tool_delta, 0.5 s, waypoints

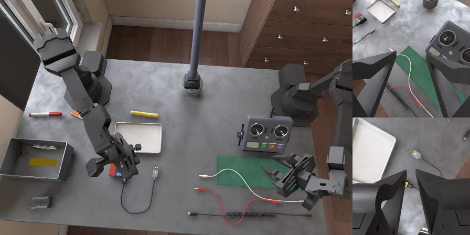R -128 836 190, 28 96 0, 45 -13 -88, 14. L 304 762 166, -50 72 48, 77 13 62, 48. Camera 999, 1 92 39, 100 -1 0

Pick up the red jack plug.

R575608649487509556500 L435418535529544457500
